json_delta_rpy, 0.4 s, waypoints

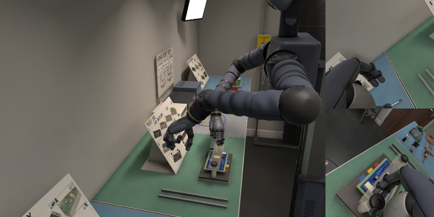R 316 -105 104, -1 1 -100, -26 97 1, 24, tips 15 27 124, 24 66 126, 6 66 125, -10 42 56, -22 42 51. L 409 359 312, 0 0 -100, -100 0 0, 40, tips 15 -19 124, 24 -74 125, 6 -75 125, -10 -40 66, -21 -39 60. Base. Camera 170 1248 822, 30 -88 -36, -95 -30 -5

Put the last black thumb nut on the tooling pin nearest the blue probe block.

{"right": {"position": {"x": -0.8, "y": -0.3, "z": -1.5}, "rotation": {"roll": -0.4, "pitch": -0.1, "yaw": -32.7}, "grip": 0.09, "thumb": {"thumb_x": 1.2, "thumb_y": 14.1, "thumb_z": -3.9}, "index": {"index_x": -1.2, "index_y": -7.8, "index_z": -2.0}, "middle": {"middle_x": 0.0, "middle_y": -7.1, "middle_z": -2.6}, "ring": {"ring_x": 0.2, "ring_y": -0.2, "ring_z": 0.0}, "little": {"little_x": 0.6, "little_y": -0.8, "little_z": 0.2}}, "left": {"position": {"x": 0.0, "y": -0.4, "z": 0.1}, "thumb": {"thumb_x": -0.1, "thumb_y": -0.1, "thumb_z": 0.0}, "index": {"index_x": -0.1, "index_y": -0.3, "index_z": 0.0}, "middle": {"middle_x": 0.2, "middle_y": -0.1, "middle_z": -0.1}, "ring": {"ring_x": -0.1, "ring_y": -0.1, "ring_z": -0.1}, "little": {"little_x": 0.4, "little_y": 0.0, "little_z": 0.1}}, "base": {"forward": -0.2, "left": 0.1, "turn_left": 0.0}}
